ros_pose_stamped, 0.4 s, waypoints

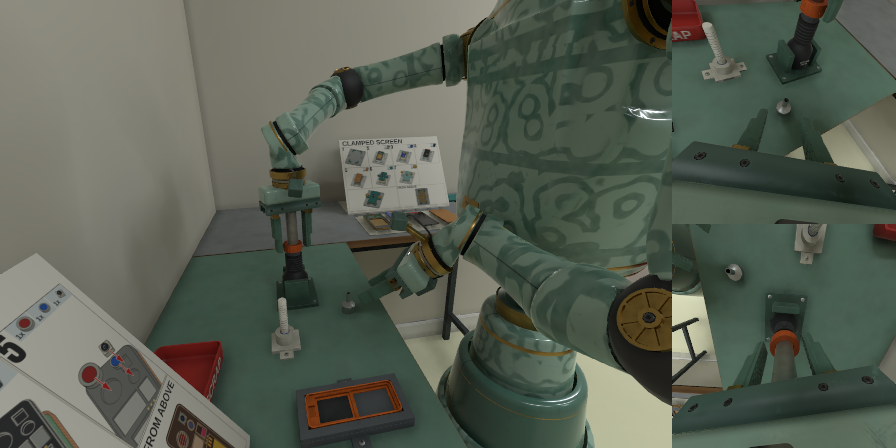R 474 -68 122, 0 0 -100, 89 46 0, 50. L 324 21 60, 69 -35 -64, -46 -89 0, 46. Base. Camera 400 539 374, -2 -94 -33, -100 3 -2
right_pose: {position: {x: 0.4737, y: -0.0678, z: 0.1216}, orientation: {x: 0.519, y: 0.855, z: 0.001, w: 0.000}}
right_gripper: {position: 0.0499}
left_pose: {position: {x: 0.3243, y: 0.0209, z: 0.0595}, orientation: {x: 0.879, y: -0.214, z: 0.414, w: 0.099}}
left_gripper: {position: 0.0460}
base: {forward: 0.0000, left: 0.0000, turn_left: 0.000}

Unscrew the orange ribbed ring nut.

right_pose: {position: {x: 0.4740, y: -0.0678, z: 0.1218}, orientation: {x: 0.518, y: 0.855, z: 0.001, w: 0.000}}
right_gripper: {position: 0.0272}
left_pose: {position: {x: 0.3243, y: 0.0209, z: 0.0595}, orientation: {x: 0.879, y: -0.212, z: 0.414, w: 0.102}}
base: {forward: 0.0003, left: -0.0002, turn_left: 0.000}
